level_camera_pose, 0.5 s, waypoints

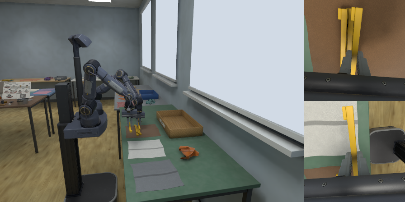R -164 517 1279, 0 100 0, -99 0 -16, 11. L -121 633 1584, 0 100 0, 98 0 18, 11. Base. Camera 688, 0 25 97, 100 0 0
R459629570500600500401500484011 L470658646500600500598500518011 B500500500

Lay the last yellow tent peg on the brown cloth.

R459629570500600500401500484000 L470660646500600500598500518000
